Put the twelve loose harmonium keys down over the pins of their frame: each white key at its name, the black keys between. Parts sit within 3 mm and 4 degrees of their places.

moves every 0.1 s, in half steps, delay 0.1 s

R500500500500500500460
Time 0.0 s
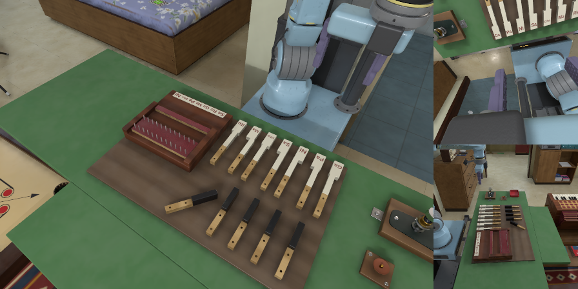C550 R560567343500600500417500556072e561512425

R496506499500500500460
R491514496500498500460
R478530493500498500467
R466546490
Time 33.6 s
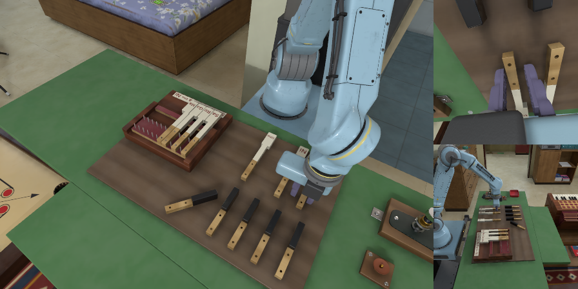C550 R549629324500600500414500552024e557524386

hold
R500500500502500501477
hold
R500500500500500500500
R500500500
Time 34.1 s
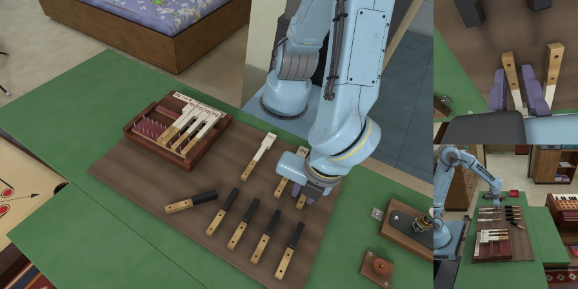C550 R549629324500600500414500552016e557524386

hold
hold
hold
hold
R500480500
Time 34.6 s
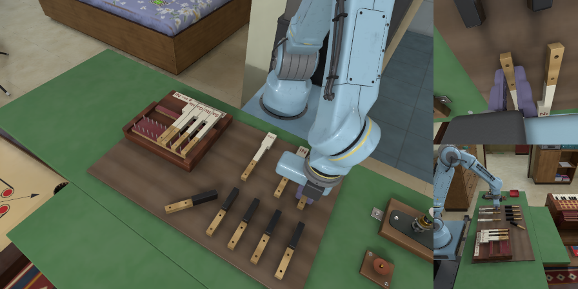C550 R549629324500600500414500552012e557524386

R497460501
R489448505
R479446510
R458450520
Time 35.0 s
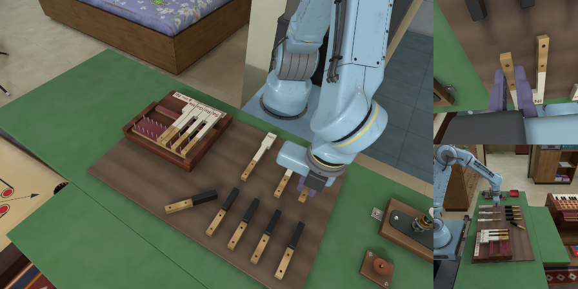C550 R548620325500600500414500552012e557521390

R437458530
R420468538
R412480543
R405488545
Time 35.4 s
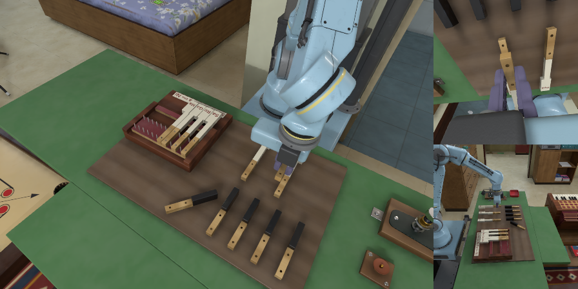C550 R533611332500600500414500552012e553518399

R405494545
R408498545500500500500
R408502545
R408502545
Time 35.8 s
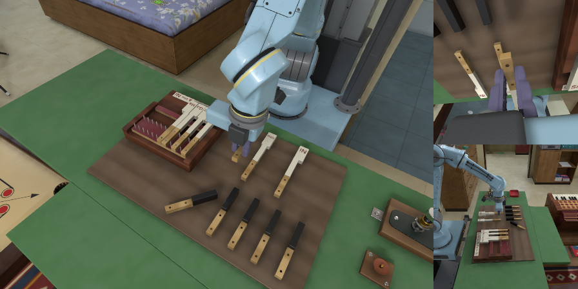C550 R513610342500600500414500552012e548517403

R406500544
R405498545
R406500544
R409504543
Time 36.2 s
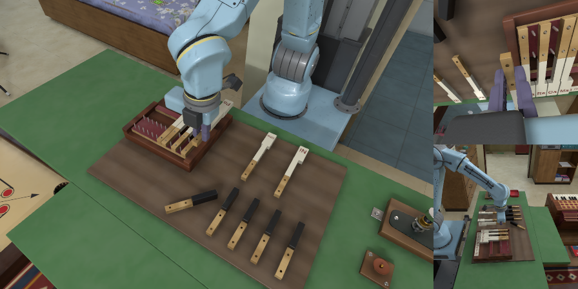C550 R492610352500600500414501552012e541518404

R412506543
R423508538
R434510531
R451510523
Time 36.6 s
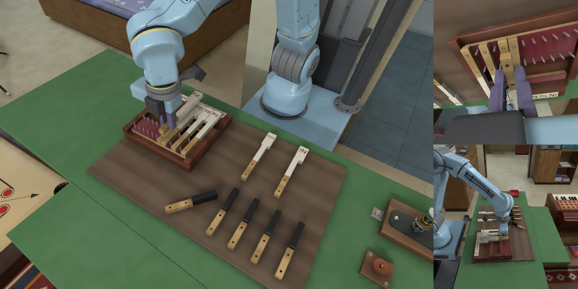C550 R474612361501600500414501552012e533520403

R467506517
R480504508
hold
hold
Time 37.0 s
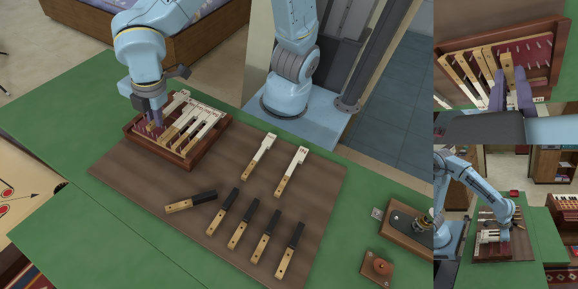C550 R467613364500600500414500552012e528522402

R500500500
hold
R500500500
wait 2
R500504500
R502510501
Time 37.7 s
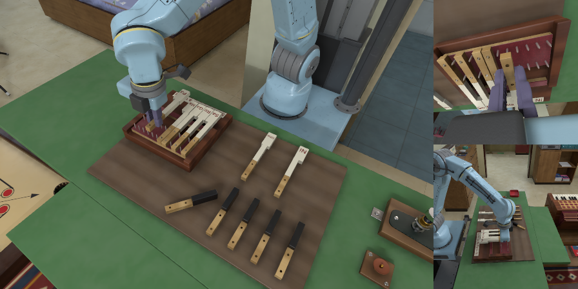C550 R467613364500600500414500552012e528522402

R502512501
R500512500
R500512500
R500512500
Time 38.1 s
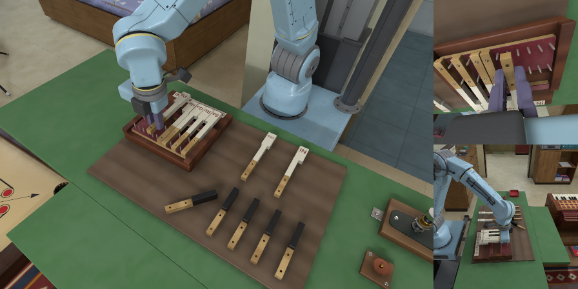C550 R467616364500600500414500552012e527523402

R500512500
R500514500
R501514498
R501512498500502500500
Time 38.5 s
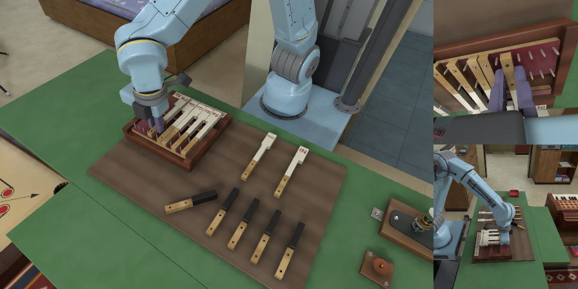C550 R467619364500600500414500552012e526523401

hold
hold
hold
R501500498500500500510
R503500499500500500505
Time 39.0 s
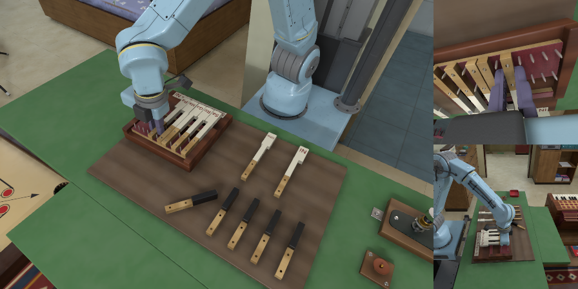C550 R467620364500600500415500552012e526524400

hold
hold
hold
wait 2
R500478500
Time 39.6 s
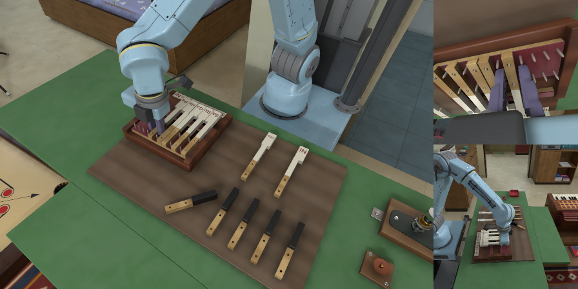C550 R468620364500600500415500552017e526524400

R501460498500500500507
R511464495
R524480489
R547490483
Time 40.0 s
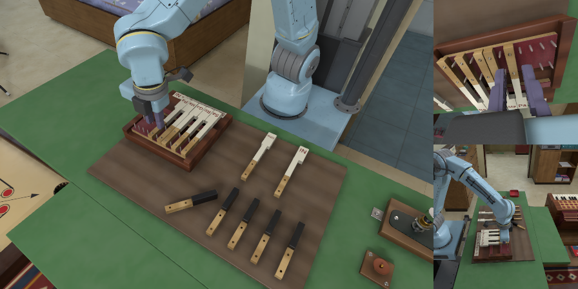C550 R469614363500600500415500552024e528522402

R569496476
R587498466
R596500463
R602502462
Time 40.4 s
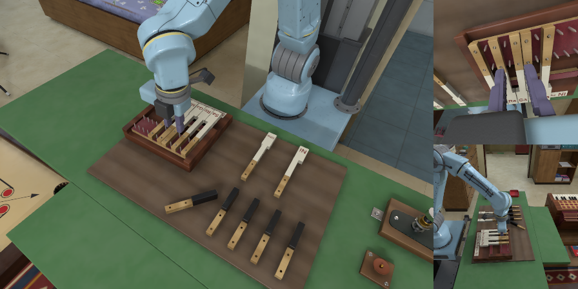C550 R483613358500600500415500552024e536519404

R602508462500498500500
R600518461
R595526462
R587530466
